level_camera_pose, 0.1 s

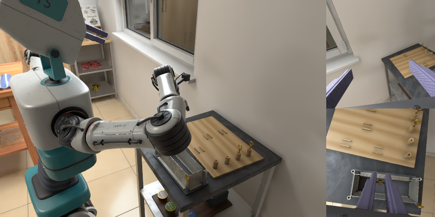R 83 524 753, 31 94 17, 49 0 -87, 19. L -289 255 1129, 90 42 11, 12 1 -99, 128. Base. Camera 719, 0 50 86, 100 0 0
R521631438531594517549500413019 L428564532590542511512501401128 B500500500

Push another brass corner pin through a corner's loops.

R510631439530594517550500414000
